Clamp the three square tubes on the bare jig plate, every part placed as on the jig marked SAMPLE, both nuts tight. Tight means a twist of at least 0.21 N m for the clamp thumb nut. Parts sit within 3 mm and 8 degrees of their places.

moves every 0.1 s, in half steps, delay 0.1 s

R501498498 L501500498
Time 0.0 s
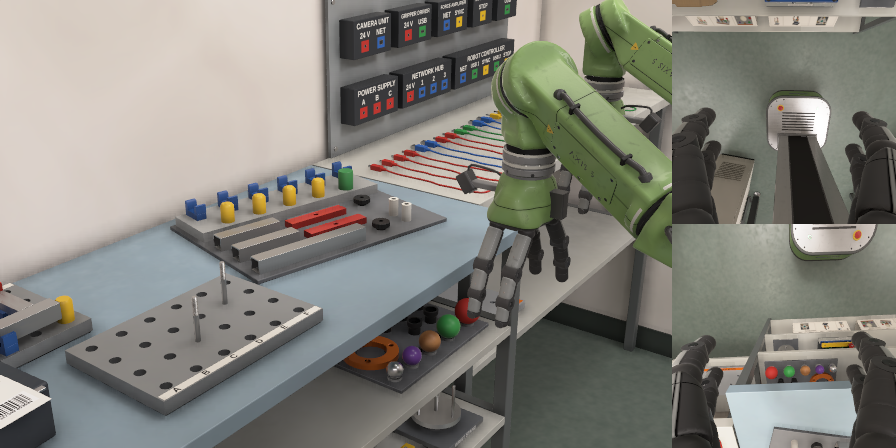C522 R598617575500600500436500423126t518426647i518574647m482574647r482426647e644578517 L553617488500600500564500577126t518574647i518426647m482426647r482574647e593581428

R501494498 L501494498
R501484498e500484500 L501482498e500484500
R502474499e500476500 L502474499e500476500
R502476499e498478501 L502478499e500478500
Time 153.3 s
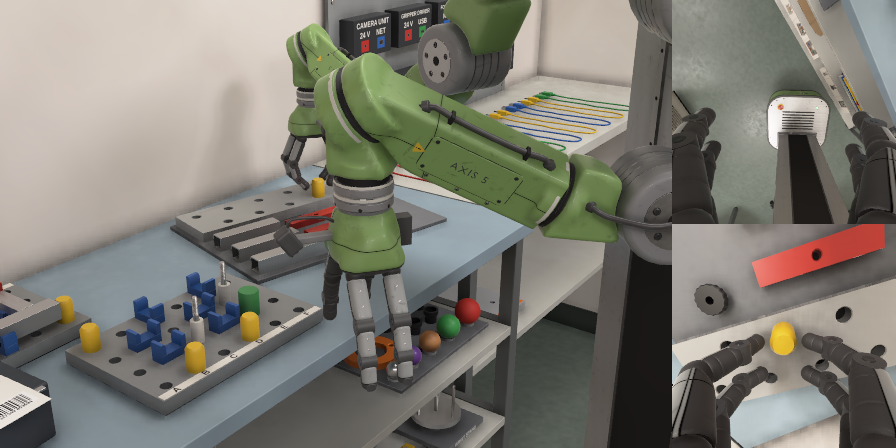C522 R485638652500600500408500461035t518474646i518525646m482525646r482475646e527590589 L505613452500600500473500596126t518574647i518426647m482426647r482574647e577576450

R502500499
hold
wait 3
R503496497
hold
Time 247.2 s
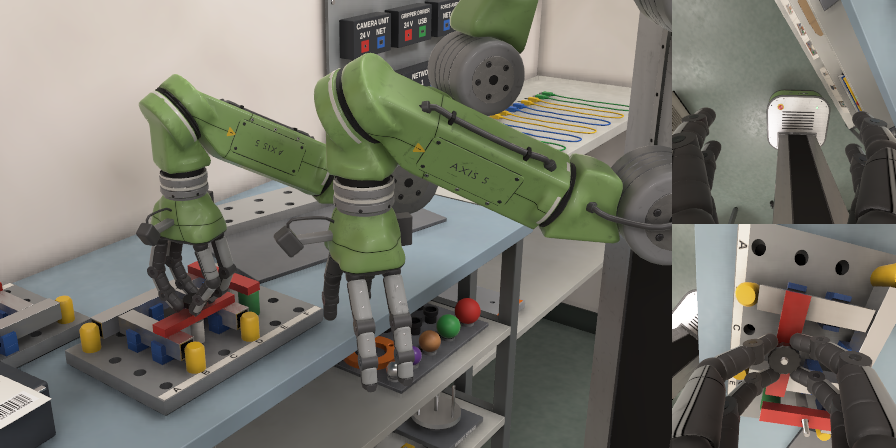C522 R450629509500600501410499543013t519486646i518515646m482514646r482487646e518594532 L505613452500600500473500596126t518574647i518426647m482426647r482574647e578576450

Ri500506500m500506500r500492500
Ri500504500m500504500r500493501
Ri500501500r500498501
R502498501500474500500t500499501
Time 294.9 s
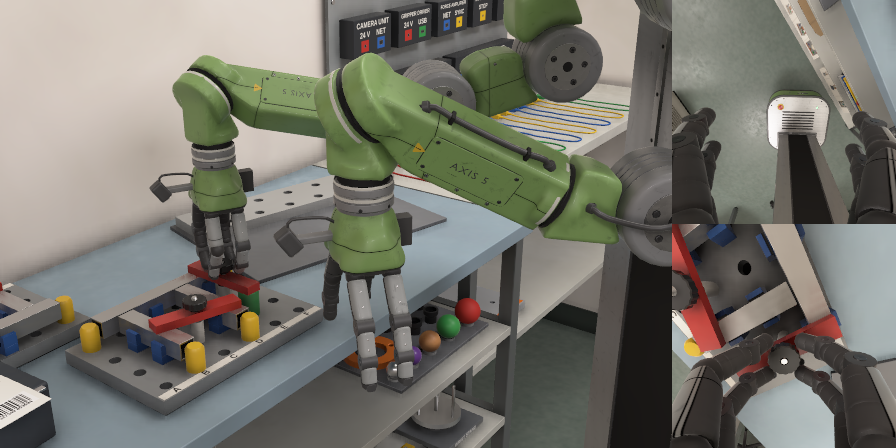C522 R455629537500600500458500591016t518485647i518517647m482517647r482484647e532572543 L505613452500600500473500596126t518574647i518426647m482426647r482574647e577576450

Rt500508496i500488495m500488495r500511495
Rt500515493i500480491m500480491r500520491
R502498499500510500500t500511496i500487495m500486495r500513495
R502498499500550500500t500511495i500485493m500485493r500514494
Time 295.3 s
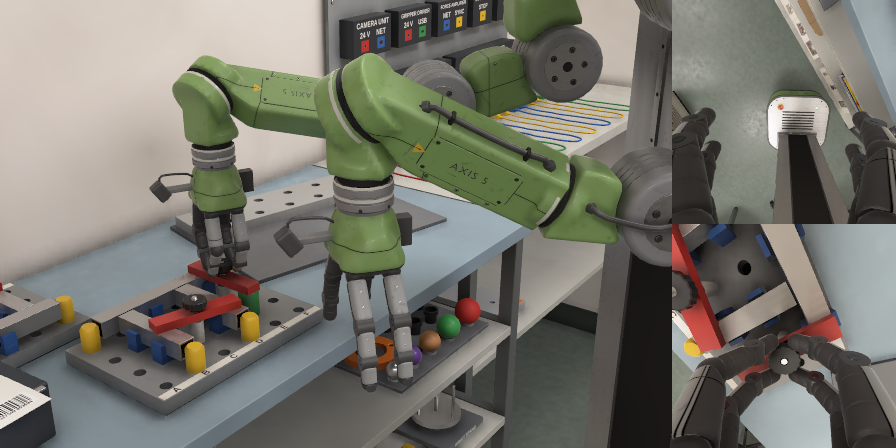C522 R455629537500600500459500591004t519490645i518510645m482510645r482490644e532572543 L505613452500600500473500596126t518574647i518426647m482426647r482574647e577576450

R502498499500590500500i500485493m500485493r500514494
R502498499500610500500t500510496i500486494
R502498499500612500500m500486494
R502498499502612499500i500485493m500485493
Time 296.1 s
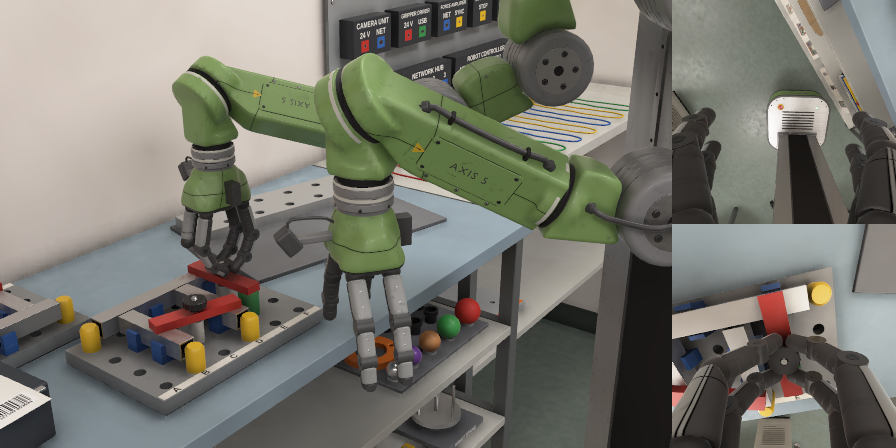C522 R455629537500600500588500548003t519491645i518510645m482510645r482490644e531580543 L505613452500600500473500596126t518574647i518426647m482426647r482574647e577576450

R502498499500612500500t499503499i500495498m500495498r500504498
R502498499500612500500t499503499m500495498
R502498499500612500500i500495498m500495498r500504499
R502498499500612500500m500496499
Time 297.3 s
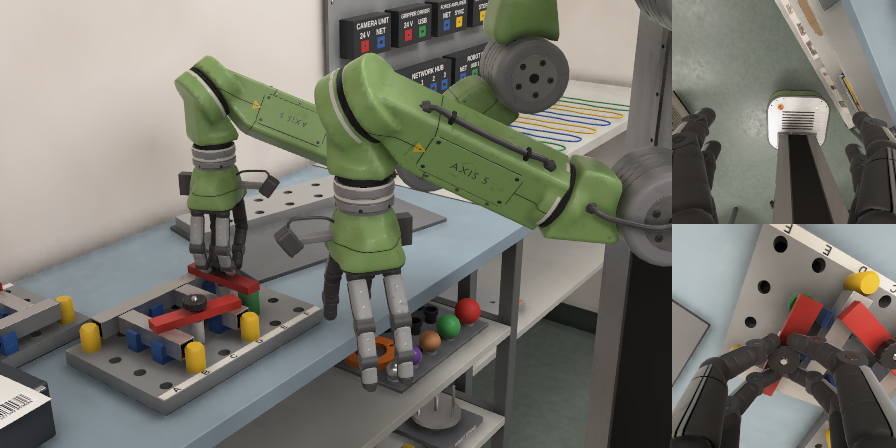C522 R455629537500600500459500409006t519489646i518511646m482511646r482489646e529590543 L505613452500600500473500596126t518574647i518426647m482426647r482574647e577576450

R502500499499612498500i500501500e498498501
R502500499500612500500m500501500r500499500e498496501
R502500499500612500500t499500500e500500500
R502500499500612500500e498502501
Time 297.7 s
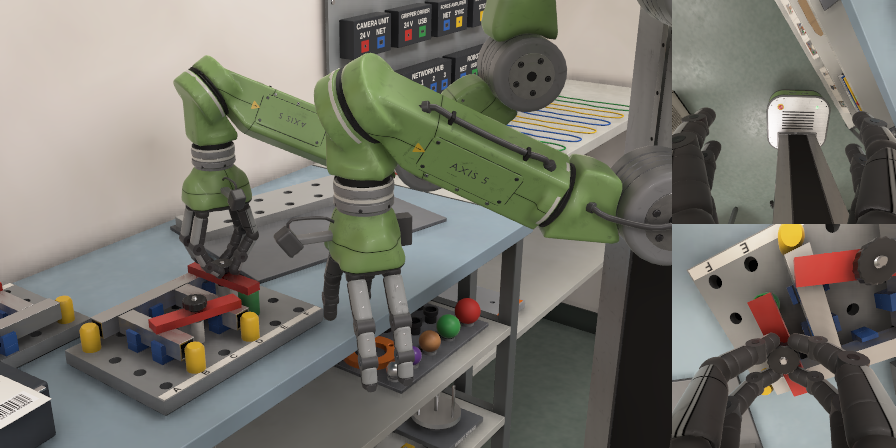C522 R455629537500600500405500468007t519489647i518512646m482512646r482489646e529590543 L505613452500600500473500596126t518574647i518426647m482426647r482574647e577576450

R502500499500612500500
R502500499500612500500i500501500
R502500499500602500500
R502500499500562500500
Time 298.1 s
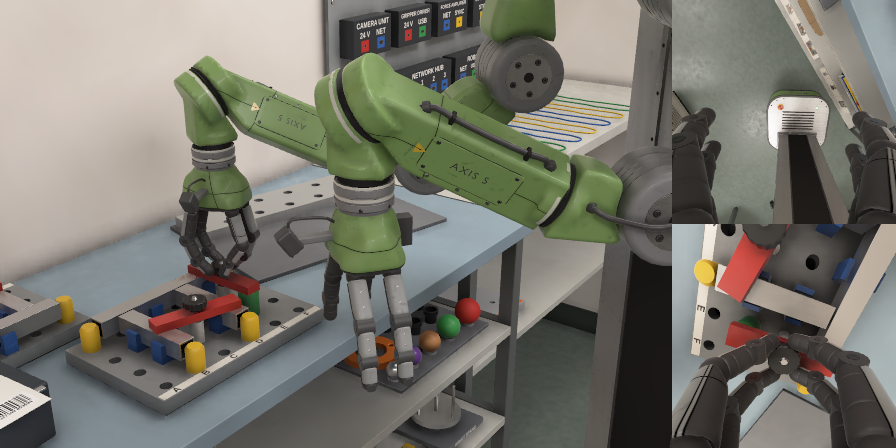C522 R455629537500600500413500548008t518489647i518512646m482513646r482488646e528592543 L505613452500600500473500596126t518574647i518426647m482426647r482574647e577576450

hold
hold
hold
R502500499500500500500
hold
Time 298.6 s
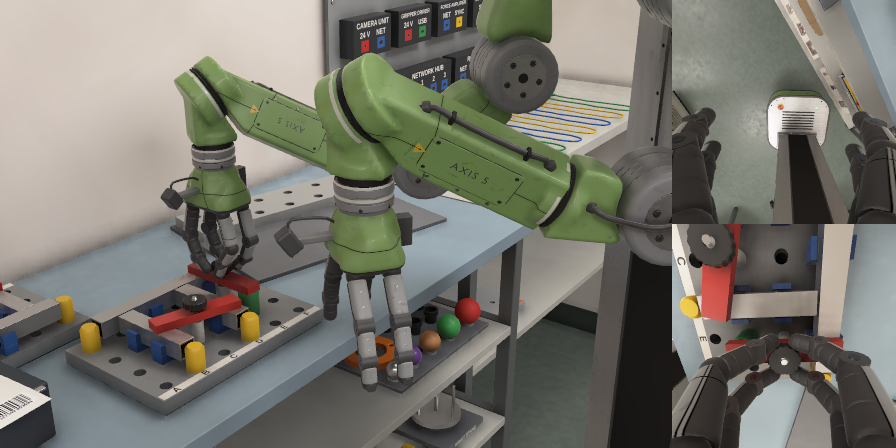C522 R455629537500600500423500563008t518488647i518513646m482513646r482488646e528593543 L505613452500600500473500596126t518574647i518426647m482426647r482574647e577576450

Rt500499500i500501500m500501500r500499500
Rt500498500i500502500m500502500r500498500
Rt500497500i500503500m500503500r500497500
Rt500496500i500505500m500504500r500495500
Rt500493500i500507500m500507500r500493500
Rt500495500i500506501r500494501
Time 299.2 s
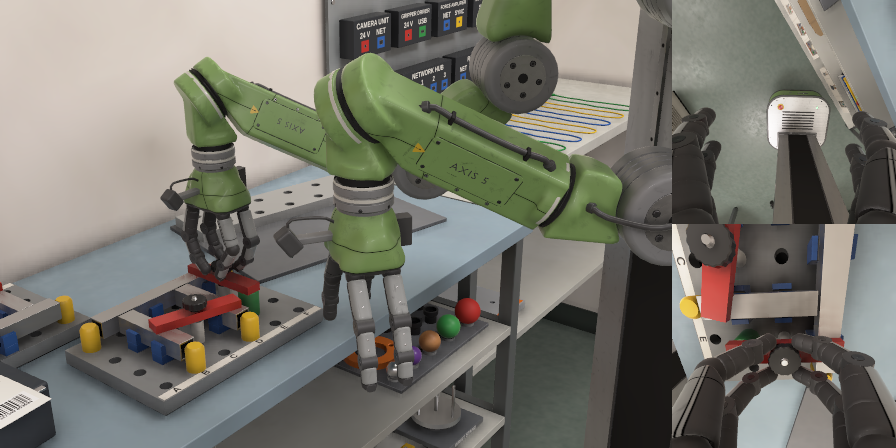C522 R455629536500600500422500563018t518484647i518517646m482517646r482484646e528593543 L505613452500600500473500596126t518574647i518426647m482426647r482574647e577576450

Ri500502501m500502501r500497501
hold
R502498501501472502500
R502498499501426502500m500499500
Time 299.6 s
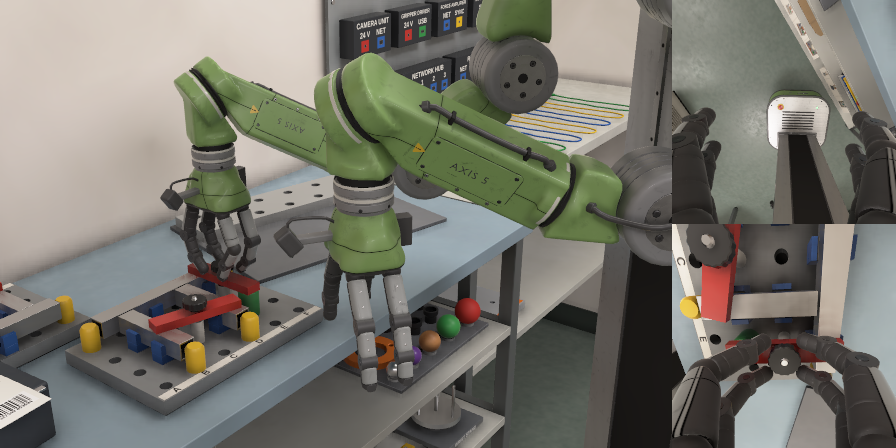C522 R455629537500600500418500557023t518481647i518520647m482520647r482480647e528593543 L505613452500600500473500596126t518574647i518426647m482426647r482574647e578576450

R502498499500396500500
R502498499500388500500
R502498501500388500500
R502500501500390500500
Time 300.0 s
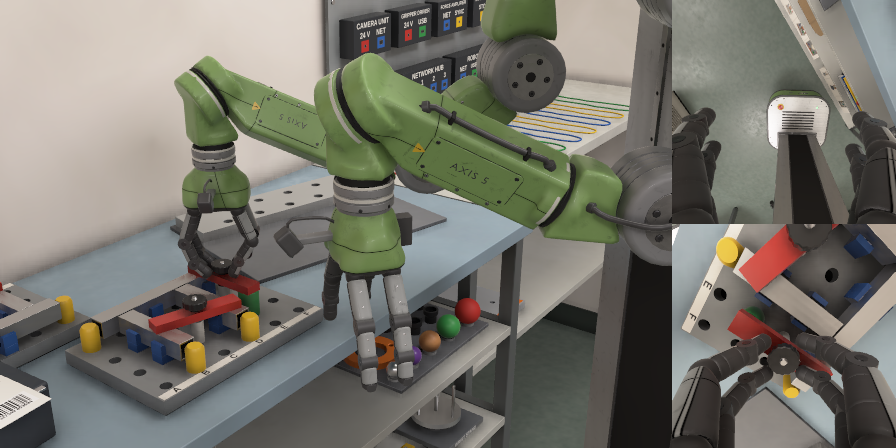C522 R455629537500600500402500481023t518481647i518520647m482519647r482480647e529590543 L505613452500600500473500596126t518574647i518426647m482426647r482574647e577576450

R502500499500390500500
R502498499500388500500
R502498499500388500500
R502498501500388500500
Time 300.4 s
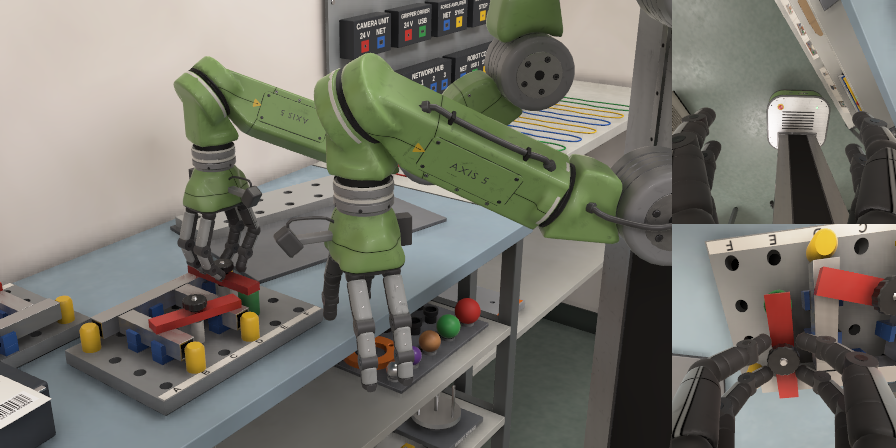C522 R455629537500600500448500415023t518481647i518519647m482519647r482480647e530587543 L505613452500600500473500596126t518574647i518426647m482426647r482574647e577576450

R502500499500388500500
R502498499500390500500
R502498499500390500500
R502498499498388501500
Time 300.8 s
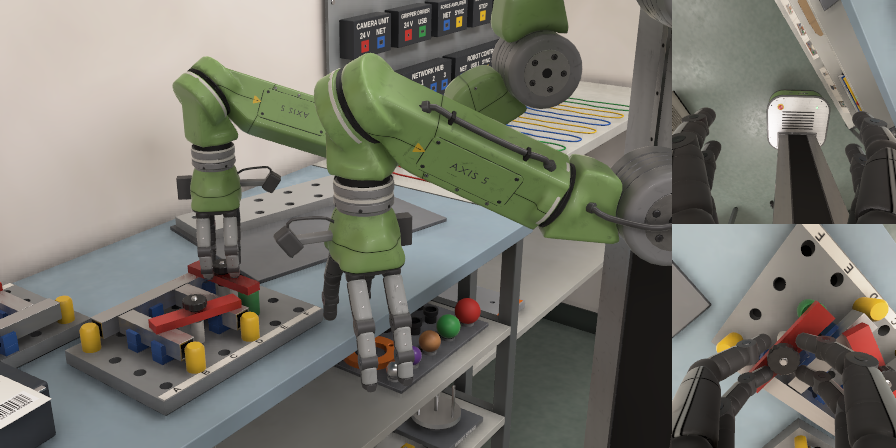C522 R455629537500600500527500404023t518481647i518519647m482519647r482480647e530583543 L505613452500600500473500596126t518574647i518426647m482426647r482574647e577576450

R502500499500388500500
R502498501501388502500
R502498501501388502500
R502498499500390500500
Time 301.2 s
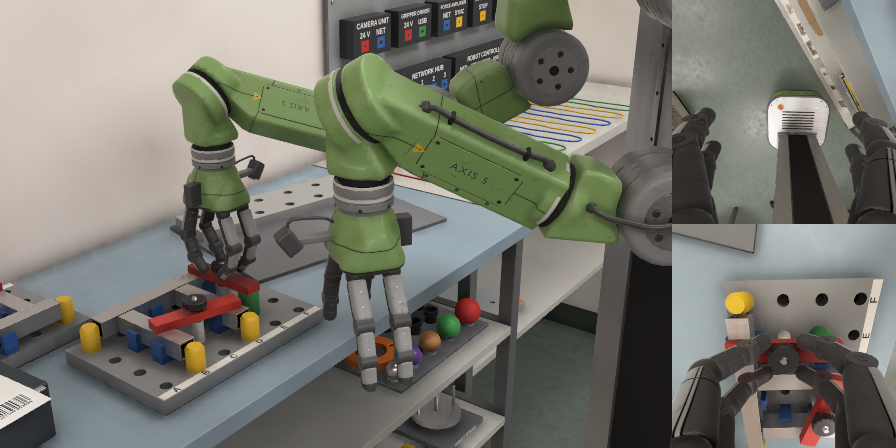C522 R455629537500600500590500456023t518481647i518519647m482519647r482480647e531580543 L505613452500600500473500596126t518574647i518426647m482426647r482574647e577576450

R502498499500388500500
R502500499500388500500
R502500499500388500500
R502498499500390500500
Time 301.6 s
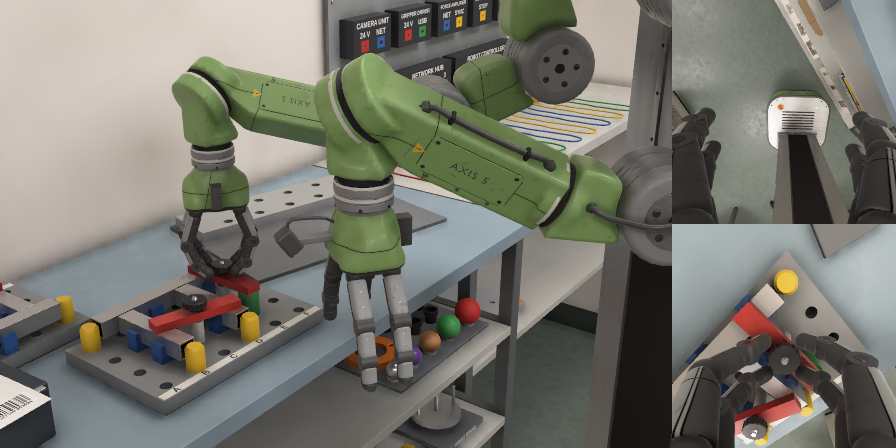C522 R455629536500600500593499537023t518481647i518519647m482519647r482480647e531576543 L505613452500600500473500596126t518574647i518426647m482426647r482574647e577576450

R502498501498390501500
R502498501498388501500
R502498499500388500500
R502498499501388502500e502496499
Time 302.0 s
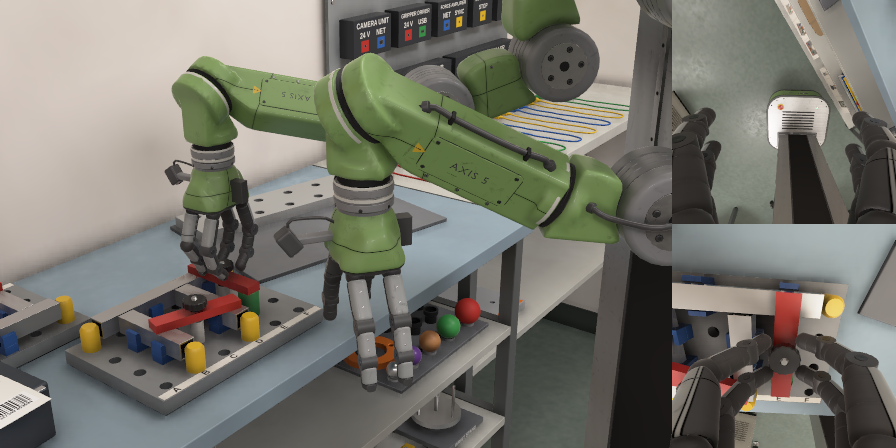C522 R455629537501600500536500593023t518481647i518519647m482519647r482480647e532573543 L505613452500600500473500596126t518574647i518426647m482426647r482574647e577576450

R502498499498388501500
R502500501500390500500
R502498501500418500500
R504498499500462500500
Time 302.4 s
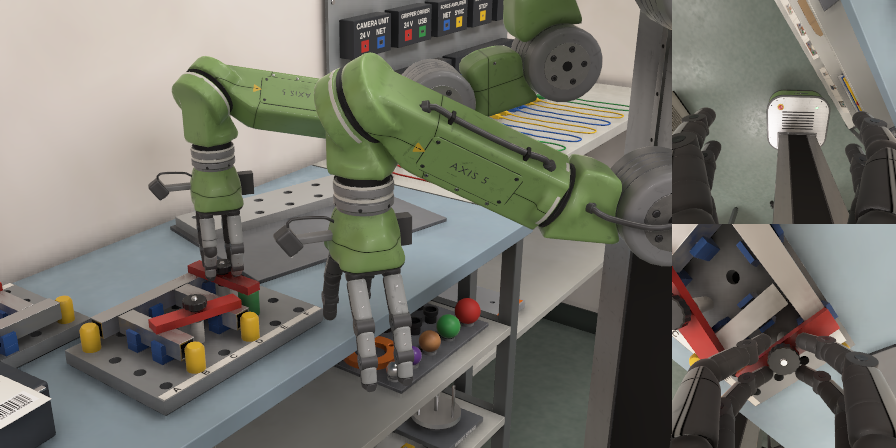C522 R455629537500600500462500593023t518481647i518519647m482519647r482480647e532571543 L505613452500600500473500596126t518574647i518426647m482426647r482574647e577576450

R502498499
hold
Rt500501500m500499500r500501500
Rt500505500i500495500m500495500r500505500
hold
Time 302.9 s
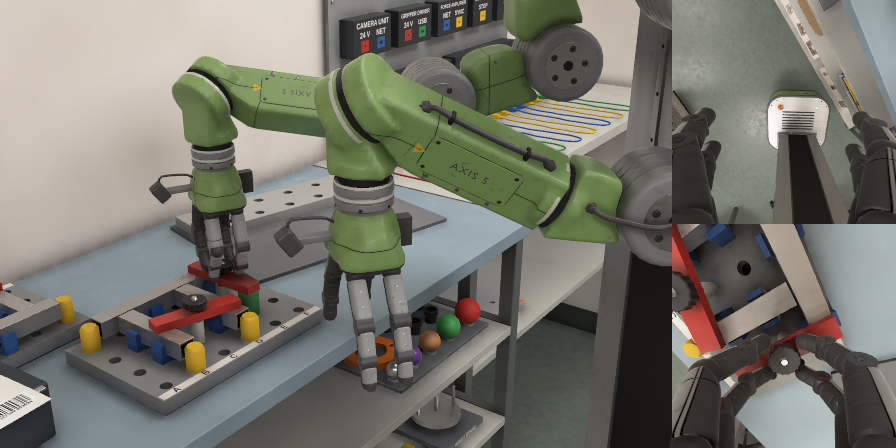C522 R455629537500600500459500591021t518482647i518519647m482518647r482482647e532571543 L505613452500600500473500596126t518574647i518426647m482426647r482574647e577576450

Rt500505500i500495500m500495500r500506500
Rt500504499i500494498m500493498r500507498
Rt500513495i500481492m500480492r500519492
Rt500513494i500481492m500480491r500519491
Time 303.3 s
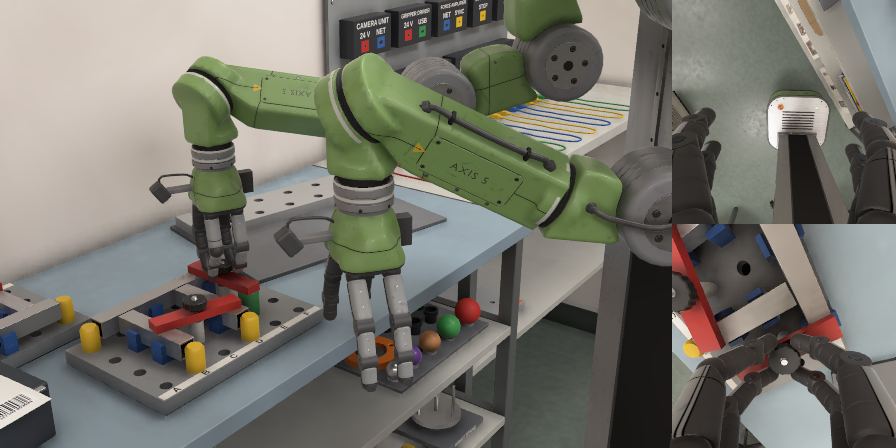C522 R455629537500600500459500591007t519489646i518512645m482511646r482489646e532571543 L505613452500600500473500596126t518574647i518426647m482426647r482574647e577576450

R502498499500528500500t500506498i500491497m500490496r500509496
R502498499500572500500t500503499i500495498m500494498r500506498
R502498499500602500500t499501500i500497499m500496499r500504499
R502498499500610500500i500498499m500497499r500503499
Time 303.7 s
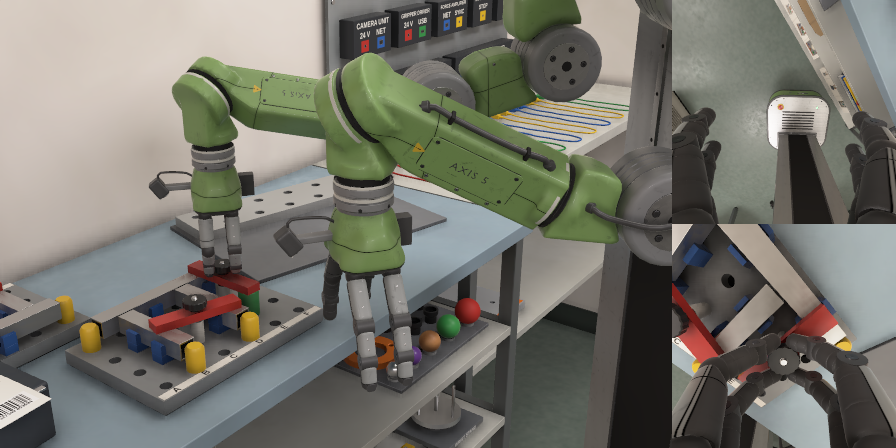C522 R455629537500600500503500600005t519490646i518511645m482511646r482489646e532573543 L505613452500600500473500596126t518574647i518426647m482426647r482574647e577576450

R502498499500612500500t499501500i500499500m500498499r500502499
R502498499500612500500t500501499
R502500499502612499500t500500499i500499500m500498499r500501500
R502500499502612499500i500500499m500499499r500500499
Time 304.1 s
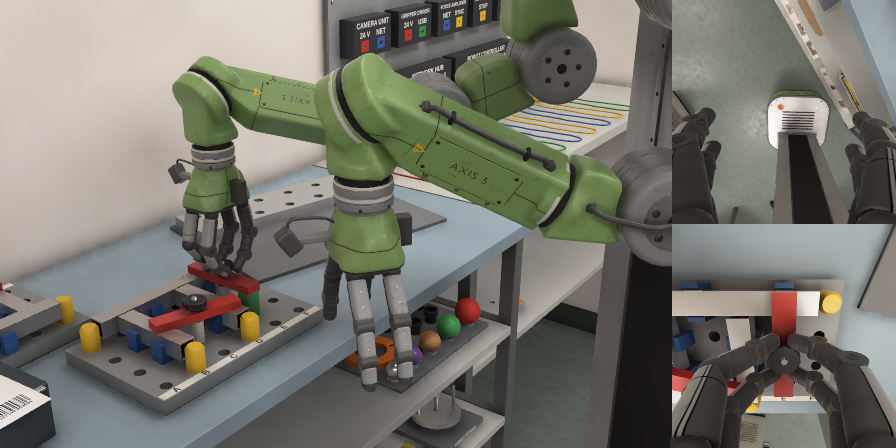C522 R455629537500600500576500565007t519489646i518511646m482512646r482489646e531577543 L505613452500600500473500596126t518574647i518426647m482426647r482574647e577576450

R502498499500612500500r500499500
R502498499500612500500t500503499i500495498m500494497r500505498
R502498499500612500500t500507497i500490496m500489495r500510496
R502498499502610499500t500512495i500483493m500482492r500517492
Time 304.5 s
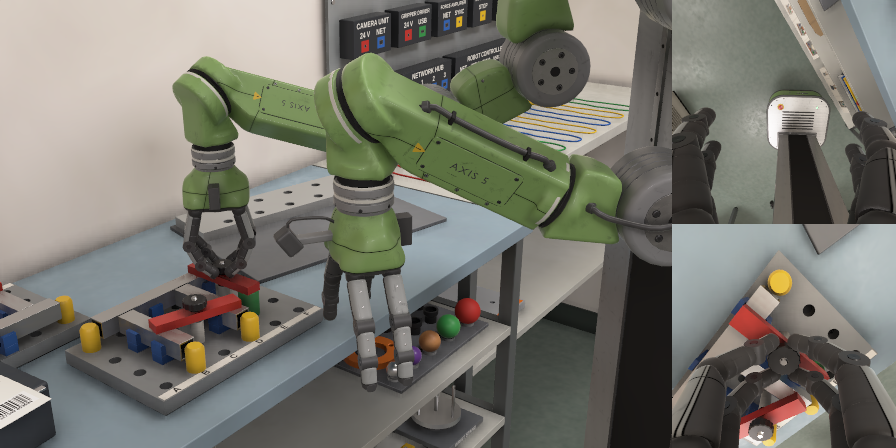C522 R455629537500600500599500488005t519489645i518511645m482511645r482489645e531582543 L505613452500600500473500596126t518574647i518426647m482426647r482574647e577576450

R502498499502612499500t499512494i500483492m500481491r500518491
R502498499500612500500t499511496i500484493m500483493r500517493
R502498499500612500500t499508496i500487494m500487494r500514494
R502498499500610500500t499507497i500489495m500489495r500512495
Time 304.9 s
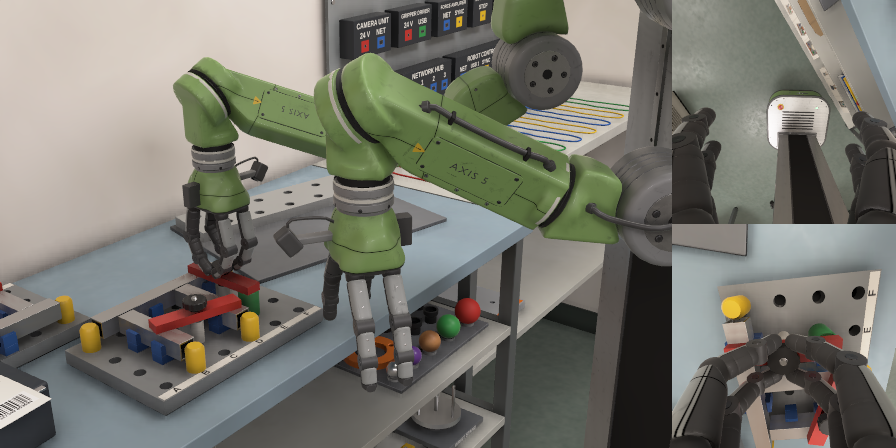C522 R455630537500600500558500419002t519491645i518509645m482509645r482490645e530586543 L505613452500600500473500596126t518574647i518426647m482426647r482574647e577576450

R502498499500612500500t499505498i500493497m500492497r500509496
R502498499500610500500t499503499i500496498m500495498r500506498
R502498499500610500500t499502500i500497499m500496499r500504499
R502498499500612500500t499501500i500498500m500497499r500503499
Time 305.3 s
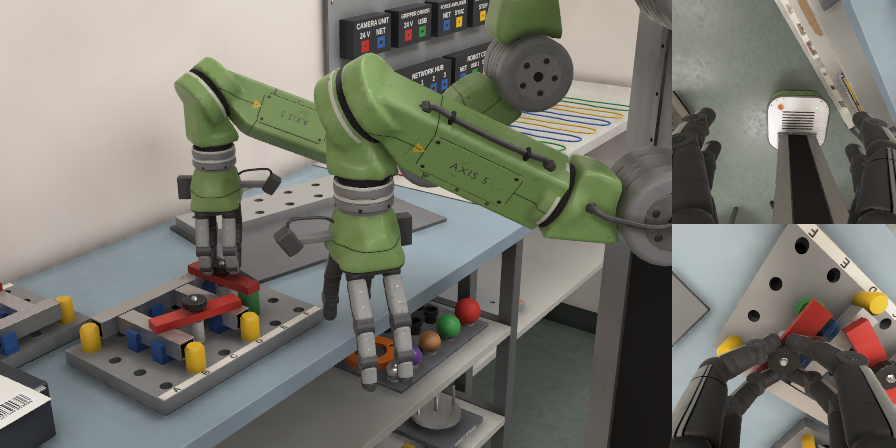C522 R455629537500600500480500402005t519490646i518510645m482510646r482490646e529589543 L505613452500600500473500596126t518574647i518426647m482426647r482574647e577576450

R502498499500612500500i500499500m500499500r500502499e496506499
R502498499499610498500t500500499i500499500r500501500
R502500499499612498500i500501500m500500499e496502501
R502500499500612500500m500500499r500501500e500500500
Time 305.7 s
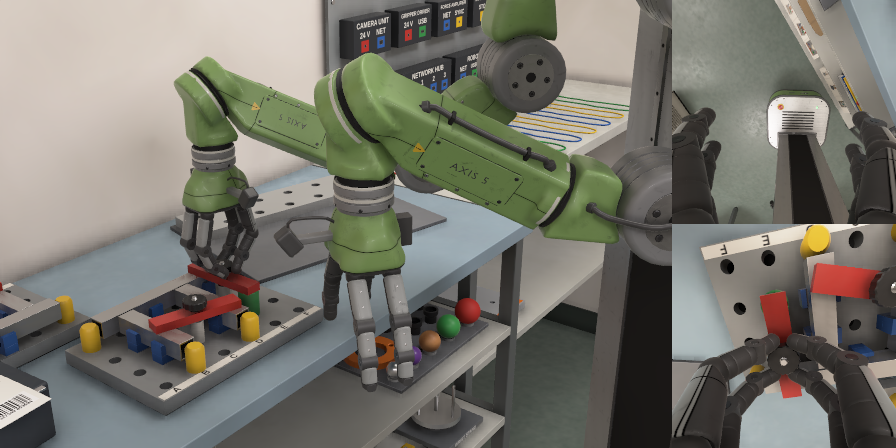C522 R455629537500600500414500449006t519488646i518511646m482511646r482489646e528591543 L505613452500600500473500596126t518574647i518426647m482426647r482574647e577576450

R504498499500612500500t499500500m500501500r500500499e502498499
R504498499500610500500t499504499i500496498m500495498r500505497
R502500499500610500500t500507498i500490496m500489496r500510496e496508501
R502498499500612500500t500509496i500486494m500485494r500513494
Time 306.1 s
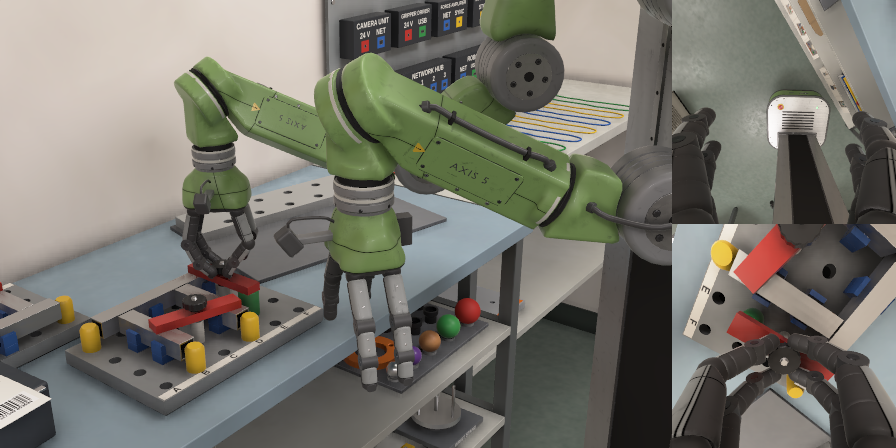C522 R455630537500600500404500529005t519490645i518511645m482511645r482490645e528591543 L505613452500600500473500596126t518574647i518426647m482426647r482574647e577576450

R502498499500584500500i500488495m500487495r500512495
R502498499501538502500t499506497i500490496m500490496r500510496
Rt499503499i500495498m500495498r500506498
R502498499500500500500t499501500i500497499m500497499r500503499
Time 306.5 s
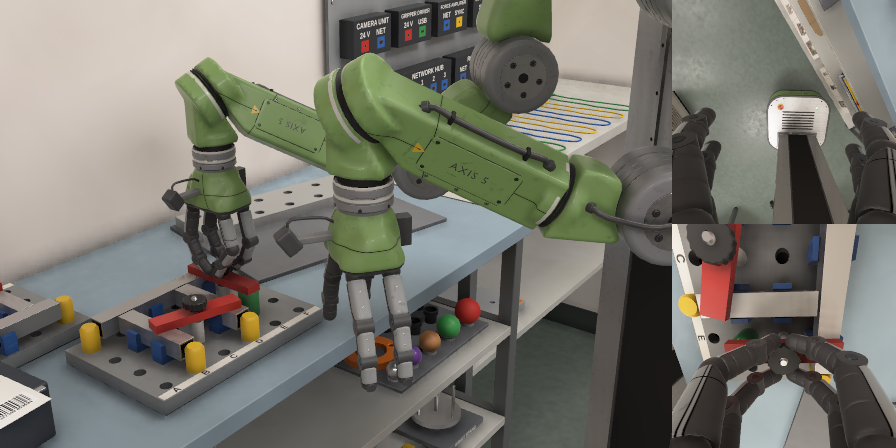C522 R455630537500600500421500562004t519490645i518510645m482510645r482490645e528593543 L505613452500600500473500596126t518574647i518426647m482426647r482574647e577576450

Ri500498499m500498499r500502499
R502498499t500501500
Ri500499500m500499500r500501500
Rt500500499i500499500m500499500r500501500
Rt500499500i500501500m500501500r500499500
Rt500498500i500501500m500501500r500499500
Rt500498500i500502500m500502500r500498500
Rt500496500i500504500m500504500r500496500
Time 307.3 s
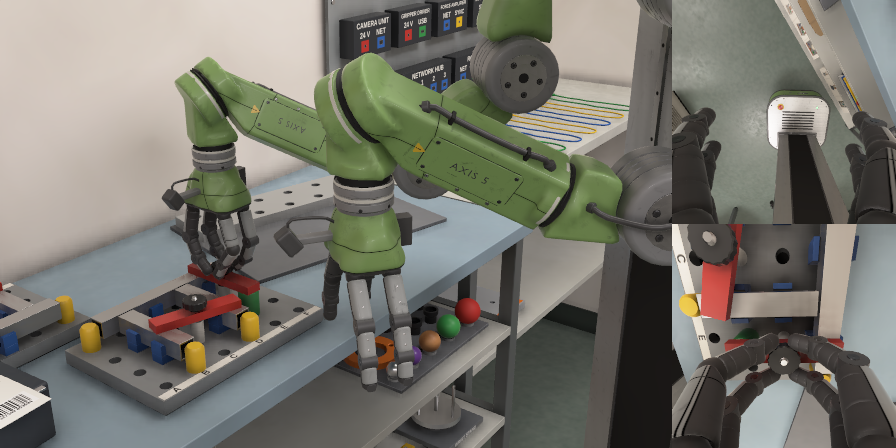C522 R455629537500600500421500562009t519488646i518512646m482512646r482488646e528593543 L505613452500600500473500596126t518574647i518426647m482426647r482574647e577576450

Rt499494500i500507500m500507500r500493500
Ri500508501m500508501r500492501
Rt500496501m500505501
Ri500502501r500498501
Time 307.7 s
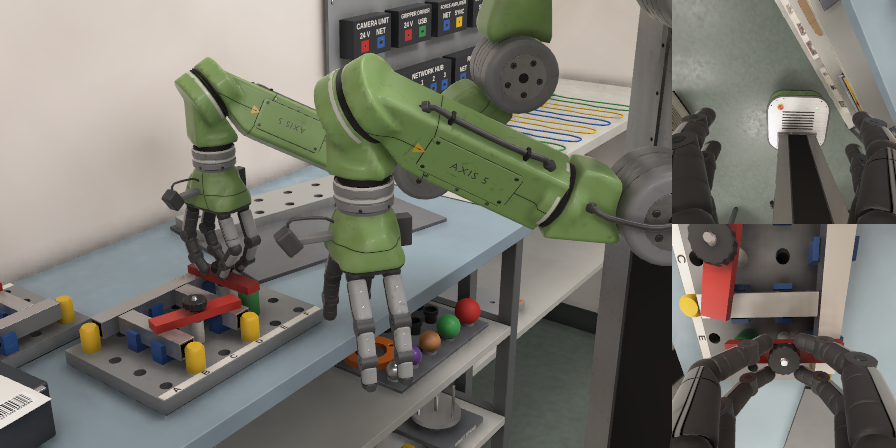C522 R455630537500600500421500562022t518482646i518520646m482519647r482481646e528593543 L505613452500600500473500596126t518574647i518426647m482426647r482574647e577576450

R502498499500472500500t500499501
R502498499500426500500i500499500m500499500
R502500499500398500500
R502500501500390500500
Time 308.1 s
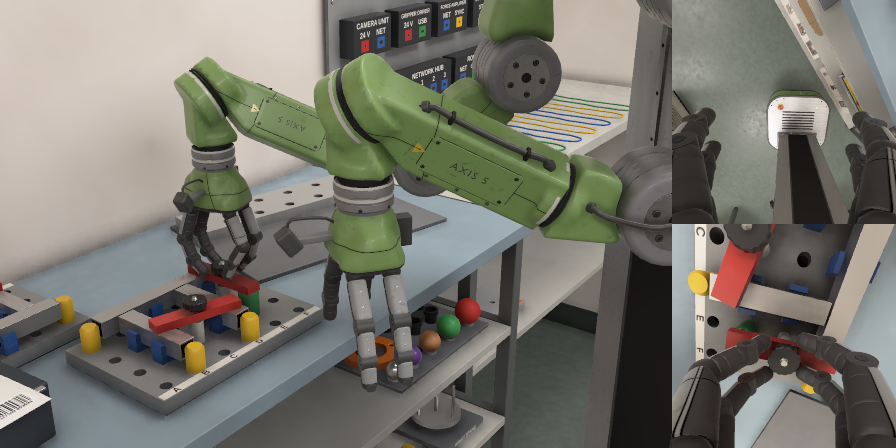C522 R455629536500600500402500521023t518481647i518520647m482519647r482481647e528591543 L505613452500600500473500596126t518574647i518426647m482426647r482574647e577576450

R502498501500388500500
R502498499500388500500m500501500
R502500499500388500500
R502498499498388501500
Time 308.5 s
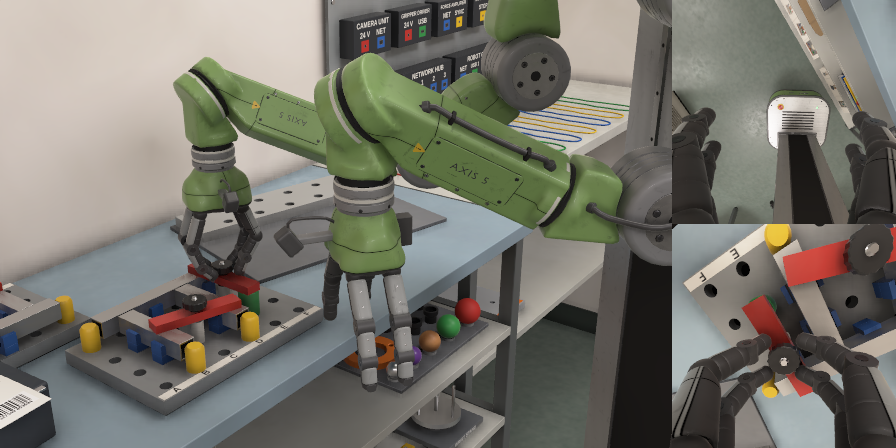C522 R455629537500600500419500442023t518481647i518520647m482519647r482481647e529588543 L505613452500600500473500596126t518574647i518426647m482426647r482574647e577576450

R502498499498388501500
R502498501501388502500
R502500501501388502500
R502498499500388500500
